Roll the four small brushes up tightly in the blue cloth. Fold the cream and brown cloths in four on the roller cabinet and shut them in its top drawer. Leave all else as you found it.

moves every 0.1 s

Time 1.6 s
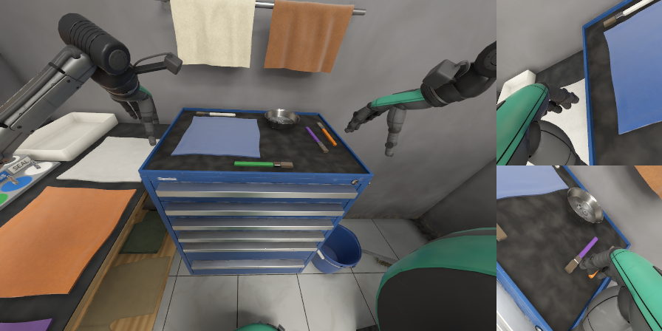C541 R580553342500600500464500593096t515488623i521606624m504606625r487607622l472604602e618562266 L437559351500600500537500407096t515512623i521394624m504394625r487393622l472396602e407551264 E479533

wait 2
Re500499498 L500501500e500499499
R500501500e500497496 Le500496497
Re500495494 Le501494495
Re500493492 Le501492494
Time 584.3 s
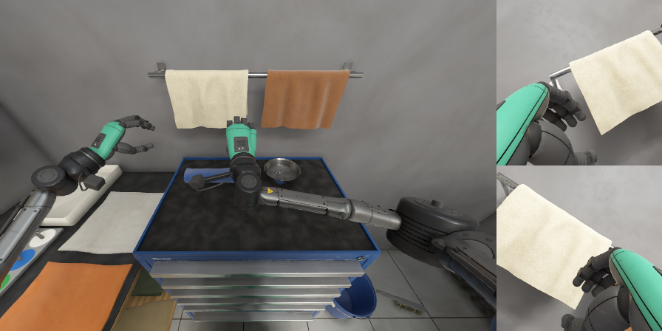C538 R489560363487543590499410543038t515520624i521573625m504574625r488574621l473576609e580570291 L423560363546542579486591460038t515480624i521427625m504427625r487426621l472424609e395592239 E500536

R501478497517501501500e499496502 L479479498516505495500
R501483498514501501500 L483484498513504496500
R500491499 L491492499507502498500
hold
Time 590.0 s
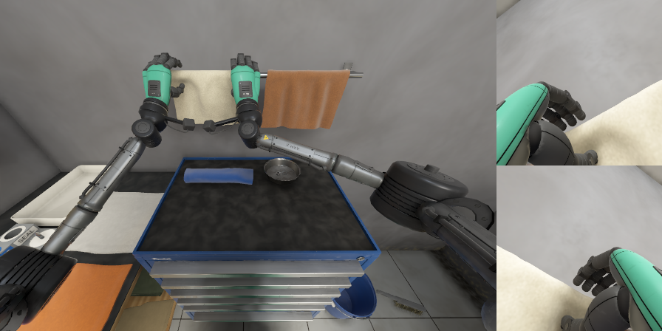C538 R493525393488503599500400503040t515519624i521574625m504574625r488574621l472579610e571555299 L446525393513504599500600496040t515481624i521426625m504426625r487426621l472424609e407582275 E500536

Rt500504500i500495500m500495500r500495500l500496500 Lt500496500i500505500m500505500r500504500l500505500
Ri500495500m500495500r500495500l500496500 Li500505500m500505500r500504500l500505500
Rt500504500i500495500m500495500r500495500l500496500 Lt500496500i500505500m500505500r500504500l500505500
Rt500504500i500495500m500495500r500495500l500496500 Lt500496500i500505500m500505500r500504500l500505500
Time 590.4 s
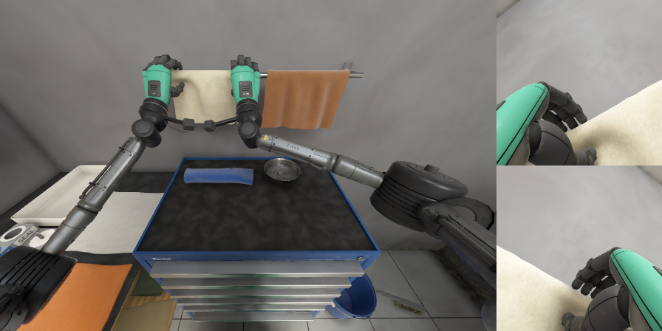C538 R493525393488503599500400503030t515523624i521568625m504568625r488568621l472574610e571555299 L446525393513504599500600496030t515478624i521432625m504432625r487431621l472430609e407582275 E500536

Rt500504500i500495500m500495500r500495500l500495500 Lt500496500i500505500m500505500r500504500l500505500
Rt500504500i500494500m500495500r500495500 Lt500496500i500505500m500505500r500504500l500505500
Rt500505500i500494500m500495500r500495500l500495500 Lt500495500i500505500m500505500r500504500l500505500
Rt500505500i500494500m500494500r500495500l500494500 Lt499495500i500506500m500506500r500504500l500505500
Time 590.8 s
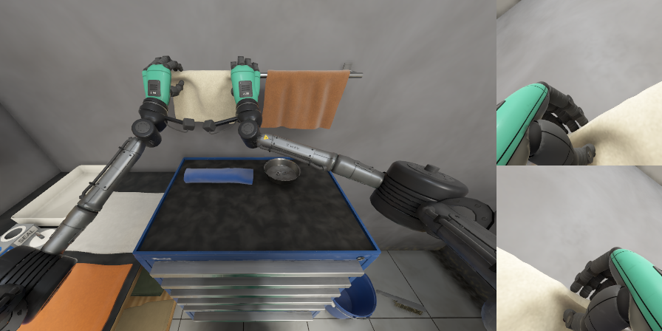C538 R493525393488503599500400503021t516527624i521563626m504564626r487563622l472569610e571555299 L446525393513503599500600497022t516473624i521437626m504437626r487436621l472436609e407582275 E500536

Rt499505500i500493499m500494499r500495500l500494500 Lt499495500i500507500m500506500r500505500l500505500
Rt499505500i500492499m500493499r500494500l501494500 Lt500494500i500508499m500507499r500505500l501505500
Rt500506500i500492499m501492499r500493499l501494500 Lt500493500i500509499m500508499r500505500l501505500
Rt500508499r500493499l500494500 Lt500493499i500507498m500505498r501508500l500506500
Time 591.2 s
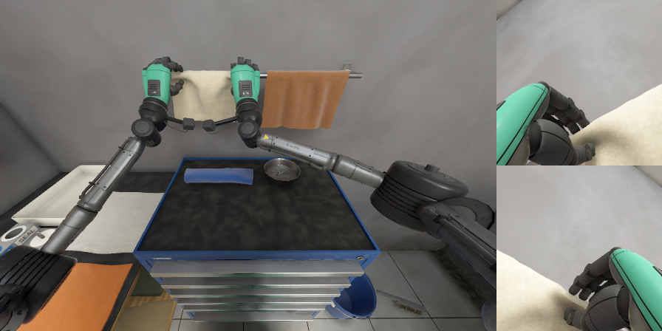C538 R493524392488503599500400503016t515529625i521559627m503560627r487559623l473561610e571555300 L446524392513503599500600497019t515473626i522440627m503439627r487439622l473443609e406582275 E500536

Ri500494498m501496498r500491499l500491500 Lt501487497i499510497m501507497r501511499l500506500
Rt501514496i500491497m500494497r501497499l500492500 Lt501480495i499513496m501509496r501511499l500505500
Rt502519494i499489496m500493496r501495498 Lt501479494i499513496m501509497r501506497
Rt502519494m500493497r501494497 Lr501508497
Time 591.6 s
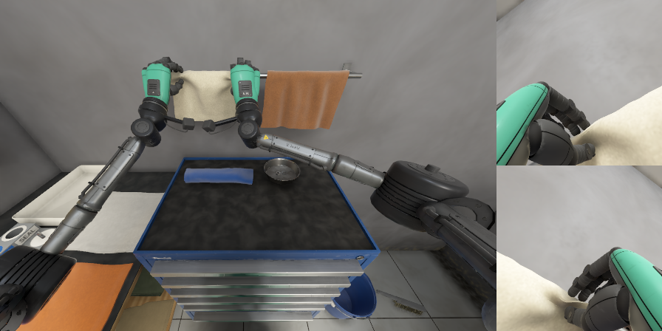C538 R492524392488503599500400503010t515532625i521556626m504559626r487557623l472552610e571555300 L446524392512503599500600497016t515473626i522443627m504442627r487442624l472449609e406582276 E500536

Rr501496498 L500504505l500501500
Lr501505498
L500504506499500500500r501506497
hold
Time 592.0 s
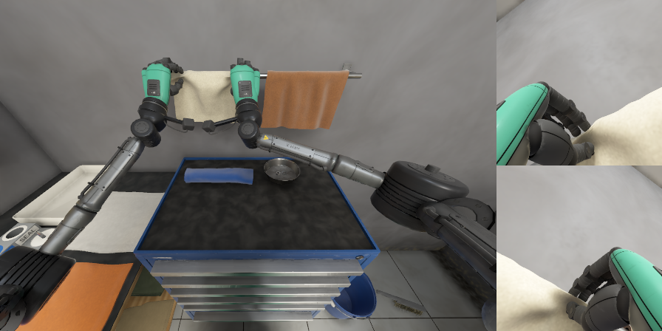C538 R492524392488503599500400503005t516536624i521554625m504557626r488555621l472551610e571555300 L446524392513503599500600497013t515471625i522444626m504442627r487443623l472450609e406582276 E500536

Rr500499499 Lr501505498
hold
hold
Rr500499500 Lr500504498
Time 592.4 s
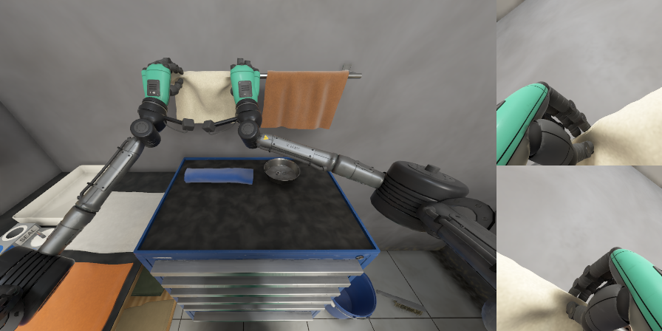C538 R492524392488503599500400503004t516536624i521554625m504557626r488555621l472551610e571555301 L446524392513503599499600497010t515470625i522446626m504443627r488444623l472450609e406582276 E500536

hold
hold
Lr501503499
hold
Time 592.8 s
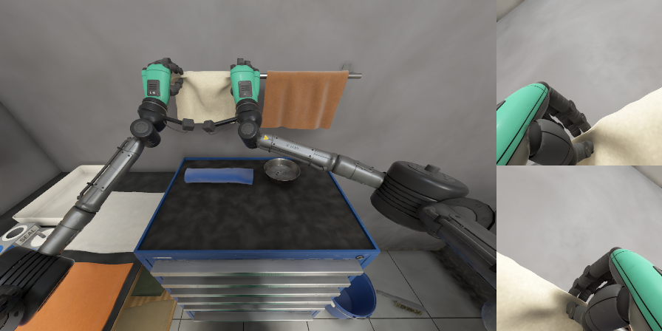C538 R492524392488503599500400503004t516536624i521554625m504557626r488555621l472551610e571555301 L446524392513503599499600497010t515469625i522446626m504443626r487444622l472450609e406582276 E500536

hold
hold
hold
hold
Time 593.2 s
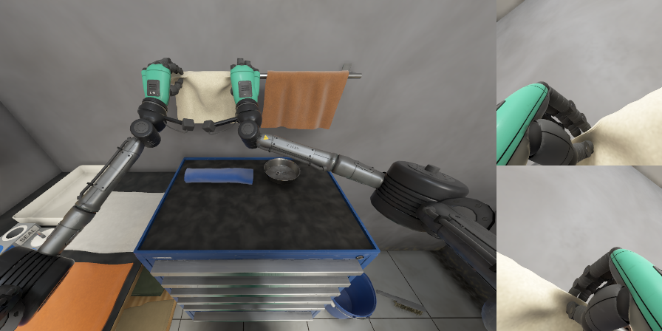C538 R492524392488503599500400503004t516536624i521554625m504557626r488555621l472551610e571555301 L446524392513503599499600497010t515469625i522446626m504443626r488444622l472450609e406582276 E500536

hold
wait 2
R501503505t501514496i500491497 L500503507t502481494i499509497m500507497
R501502503498500500500t502519493i499488495m501493497r500498499 L500503504498500500500t502476491i498512495m500508496r500504498
R501501501t502520493 L500502502t503475491
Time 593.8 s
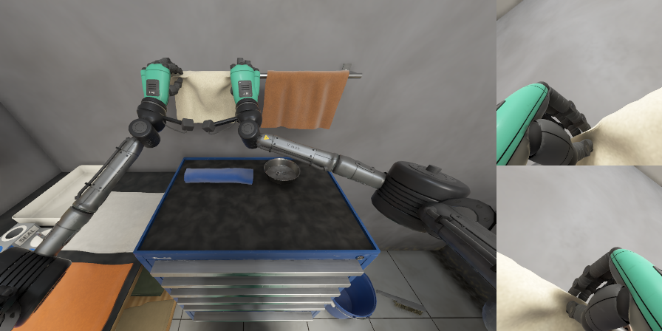C538 R492524391488504599500400504004t516537624i521554626m504557626r488555621l472551610e571555300 L446524391513504599499600496007t515467624i521446626m504444626r487445622l472450609e405582275 E500536

R501500499m500492497 L499501500m500508496
R501500497 L499500499499500499500t503478492
R501499496499501500500i500486495 L499500497498500499500i500513495
R500499495498501500500t502520492l500499500 L500499497m501507497
